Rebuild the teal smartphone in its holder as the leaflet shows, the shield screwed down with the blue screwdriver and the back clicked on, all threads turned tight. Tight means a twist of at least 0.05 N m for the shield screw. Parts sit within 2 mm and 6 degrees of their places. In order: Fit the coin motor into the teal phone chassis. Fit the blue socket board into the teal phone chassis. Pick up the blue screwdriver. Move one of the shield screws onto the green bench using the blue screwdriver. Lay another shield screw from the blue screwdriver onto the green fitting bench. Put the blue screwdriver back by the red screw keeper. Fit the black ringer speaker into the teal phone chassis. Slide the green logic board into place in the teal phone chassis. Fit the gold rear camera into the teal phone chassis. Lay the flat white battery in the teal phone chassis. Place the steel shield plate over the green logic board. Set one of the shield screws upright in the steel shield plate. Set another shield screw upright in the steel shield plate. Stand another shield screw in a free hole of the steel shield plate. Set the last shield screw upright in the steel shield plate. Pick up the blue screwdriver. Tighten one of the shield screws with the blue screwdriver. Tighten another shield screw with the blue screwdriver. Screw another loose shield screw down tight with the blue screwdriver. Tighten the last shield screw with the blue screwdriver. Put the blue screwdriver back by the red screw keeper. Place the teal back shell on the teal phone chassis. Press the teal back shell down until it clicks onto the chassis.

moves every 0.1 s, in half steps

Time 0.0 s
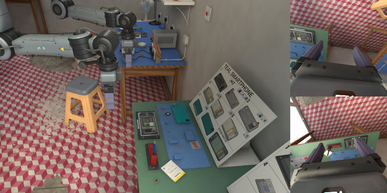C535 R473619409500600500490500599094e384573425 L483628506500600500489500599094e398568538

hold
B500499503
B499498511
B498497521
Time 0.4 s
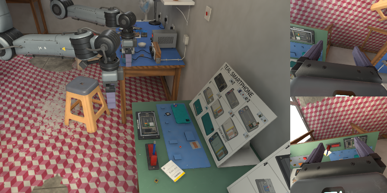C535 R474619411500600500487500599094e385573425 L482628508500600500487500599094e397568538

B497495531
B497493541
B497491550
B496489558
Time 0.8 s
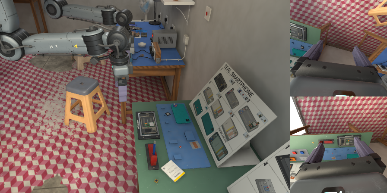C535 R482619423500600500474500597094e391573424 L477628520500600500474500597094e389568538

B495488565
B495488570
B495487573
B494486576
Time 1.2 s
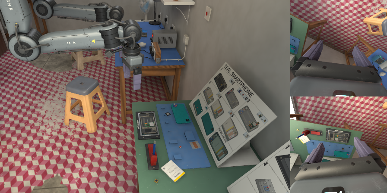C535 R492619443500600500453500588094e402573424 L465628537500600500453500588094e376568535

B494486578
B495487577
B495487575
B495487573
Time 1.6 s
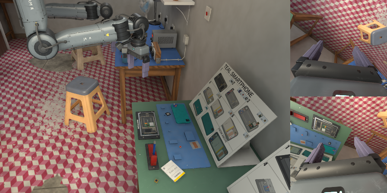C535 R497619467500600500434500575094e414573427 L448628552500600500434500575094e363568529

B495488568
B495489562
B496490555
B497492546
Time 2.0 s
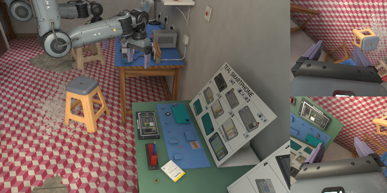C535 R496619486500600500421500561094e423573432 L433628560500600500421500561094e353568521

B497494537
B498495528
B499497518
B499499508
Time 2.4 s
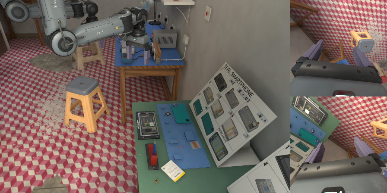C535 R495619494500600500417500555094e427573435 L427628563500600500417500555094e349568518

hold
hold
hold
hold
hold
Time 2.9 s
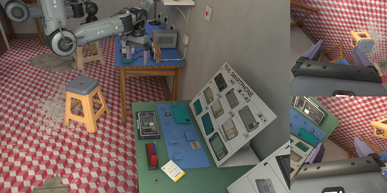C535 R495619493500600500417500555094e427573435 L427628563500600500417500555094e348568517

R500502500 L500502500
R500512500e500512500 L500510500e500512500
R500524500e500526500 L500524500e500526500
R500536500e500536500 L500536500e500538500
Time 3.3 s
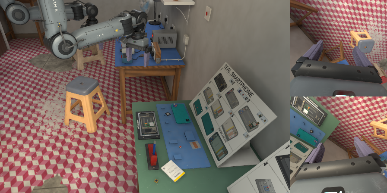C535 R495623493500600500417500555094e427575435 L427632563500600500417500555094e348571517

R500544500e500540500 L500546500e500540500
R500552500e499540498 L500552500e500540500
R500546500e499540498 L500546500e500540500
R500540500e500540500 L500540500e500540500
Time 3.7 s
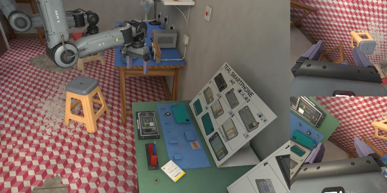C535 R495634493500600500417500555094e427584435 L427643563500600500417500555094e349580518

R500538500e500540500 L500538500e500540500
R500540500e500540500 L500538500e500540500
R500540500e500540500 L500540500e500540500
R500538500e500540500 L500538500e500540500
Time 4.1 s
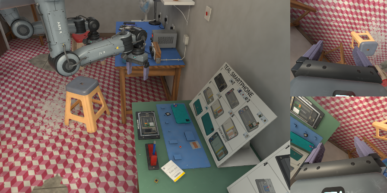C535 R495643493500600500417500555094e426593435 L427651563500600500417500555094e349589518

R500540500e500540500 L500540500e500540500
R500542500e500540500 L500542500e500540500
R500538500e500540500 L500538500e500540500
R500538500e500540500 L500538500e500540500
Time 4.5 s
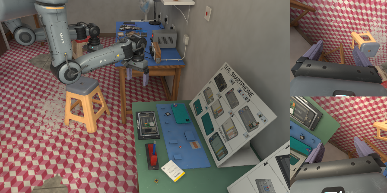C535 R495652493500600500417500555094e426602435 L427660563500600500417500555094e349598518

R500536500e500540500 L500536500e500540500
R500526500e501540502 L500526500e499540498
R500512500e501524502 L500512500e500524500
hold
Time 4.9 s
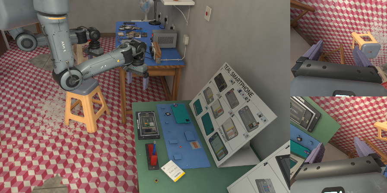C535 R495656493500600500417500555094e427610435 L427665563500600500417500555094e349606517

hold
hold
hold
R512502479
R522504454
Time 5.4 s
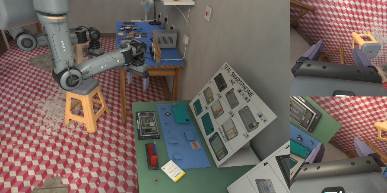C535 R496656492500600500417500555094e426610435 L427665563500600500417500555094e349605517

R534506431
R540508421500504500500
R538508426500520500500
R531508437500538500500
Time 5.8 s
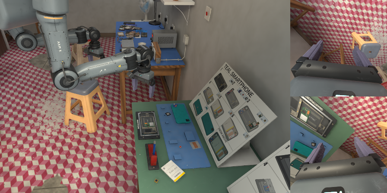C535 R504658476500600500420499561094e424610435 L427665563500600500417500555094e349605517

R528506446499556498500
R527504449497568499500
R527504449498570501500
R526504451500568500500
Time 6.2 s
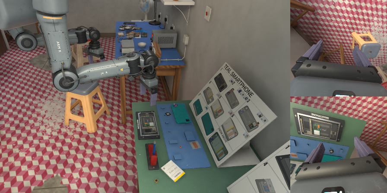C535 R510659464500600500458500591094e425610433 L427665563500600500417500555094e348605517

R520504459500560500500
R516504467500548500500
R511502482500526500500
hold
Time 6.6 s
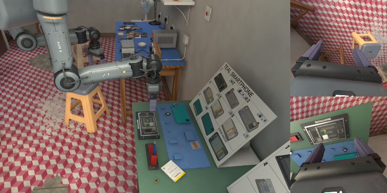C535 R514660457500600500492500600094e427610432 L427665563500600500417500555094e348605517

hold
hold
hold
R502498476
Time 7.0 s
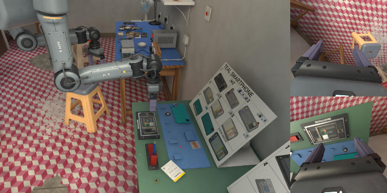C535 R514660456500600500492500600094e427610432 L427665563500600500417500555094e348605517

R504498450
R506496424
R506494407
R507494398
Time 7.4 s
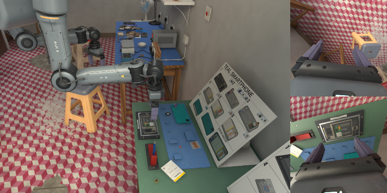C535 R515658438500600501492499600094e425610432 L427665563500600500417500555094e349605517

R509496396
R510496399497502499500
R508494406
R506494426
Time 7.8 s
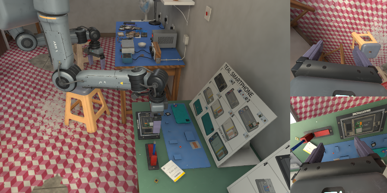C535 R516657417500600500493500600094e427610433 L427665563500600500417500555094e349605517

R504496450500500500500
R502500476
hold
R500500500
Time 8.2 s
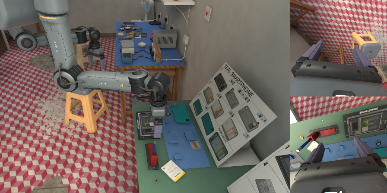C535 R517657412500600500492500600094e429610433 L427665563500600500417500555094e348605517

hold
hold
hold
R508506499503480501460
R518512498503458503460
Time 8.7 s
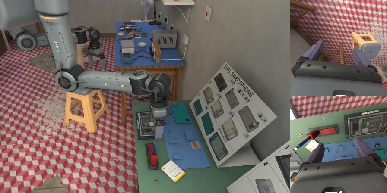C535 R518658412499600501482499598094e430610433 L427665563500600500417500555094e348605517

R529516499505438502460
R535520497507426502460
R537522498509420501460
R537522498509418501461
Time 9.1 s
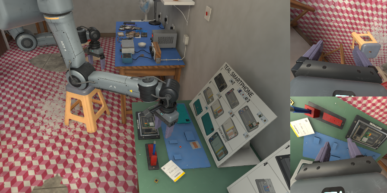C535 R526663411496600506431493572054e440609436 L427665563500600500417500555094e348605517

R537522496509418501500
R535522497511418501500
R535522498512418498500
R537522498512418498500
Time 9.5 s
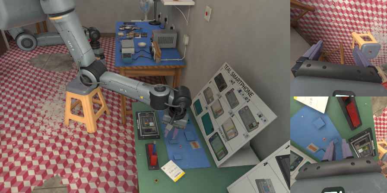C535 R534668411491599510402489516024e453606434 L427665563500600500417500555094e348605517

R537522496514418497500
R537522496515420495500
R531520498515424495500
R525516498513432495500
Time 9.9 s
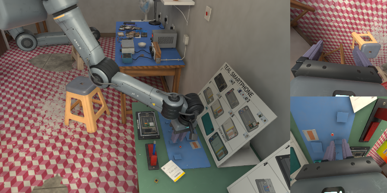C535 R541673410486598514410494457024e465600427 L427665563500600500417500555094e348605517

R520514497509454497500
R514514497506478498500
R506510500502492499500
R502504499
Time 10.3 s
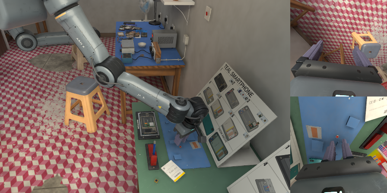C535 R544675410485598515419496442024e471596422 L427665563500600500417500555094e348605517

hold
hold
hold
hold
R502496499496520501500
